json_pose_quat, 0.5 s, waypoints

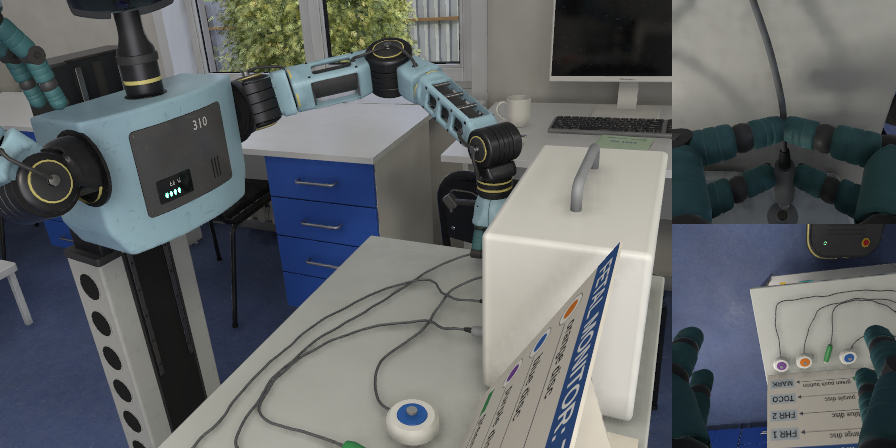R 294 -372 1272, 0 0 -100, 0 100 0, 112, tips 19 -66 131, 19 66 131, -19 66 131, -19 -66 131. L 541 289 833, 1 0 -100, -10 99 0, 0, tips 19 5 108, 19 -6 108, -19 -12 108, -19 13 108. Base. Camera 883 -640 1379, -54 73 -42, 83 55 -10
{"right": {"position": [0.294, -0.372, 1.272], "rotation": [0.001, 0.000, -1.000, -0.001], "gripper": 0.112, "thumb": [0.019, -0.066, 0.131], "index": [0.019, 0.066, 0.131], "middle": [-0.019, 0.066, 0.131], "ring": [-0.019, -0.066, 0.131]}, "left": {"position": [0.541, 0.289, 0.833], "rotation": [0.005, -0.052, 0.999, -0.001], "gripper": 0.000, "thumb": [0.019, 0.005, 0.108], "index": [0.019, -0.006, 0.108], "middle": [-0.019, -0.012, 0.108], "ring": [-0.019, 0.013, 0.108]}, "base": [0.000, 0.000, 0.000]}

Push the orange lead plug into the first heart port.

{"left": {"position": [0.555, 0.290, 0.834], "rotation": [0.005, -0.048, 0.999, 0.000], "thumb": [0.019, -0.005, 0.099], "index": [0.019, 0.010, 0.094], "middle": [-0.019, 0.004, 0.095], "ring": [-0.019, -0.003, 0.095]}}
